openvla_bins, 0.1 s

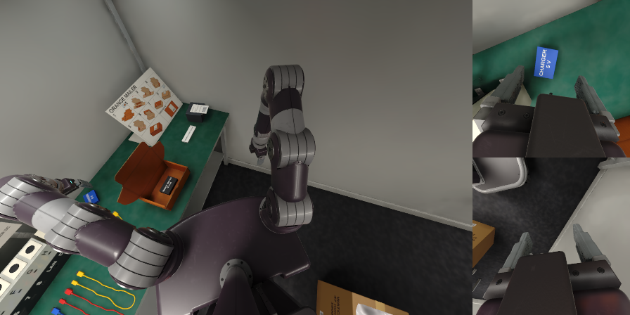R 112 -5 861, 0 50 87, -32 -82 47, 76. L -763 168 759, -18 32 93, 75 -57 34, 94. Base. Camera 1654, 0 -50 -86

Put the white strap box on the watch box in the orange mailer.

128 128 128 128 128 128 207 126 135 140 128 128 128 255 128 128 128
